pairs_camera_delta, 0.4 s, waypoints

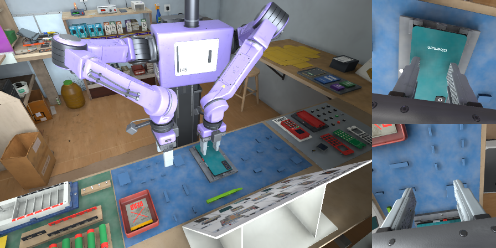R -70 103 677, 0 78 62, -41 -57 71, 61. L 93 97 802, 0 78 63, 92 -25 31, 44. Base. Camera 618, 0 -78 -62

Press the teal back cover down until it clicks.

R: rotation rx=-0.2 ry=+0.2 rz=+0.2 | L: position x=+11 y=+22 z=-13 rotation rx=-0.1 ry=-0.4 rz=+0.4 | base forward=+0 left=+0 turn_left=+0.0
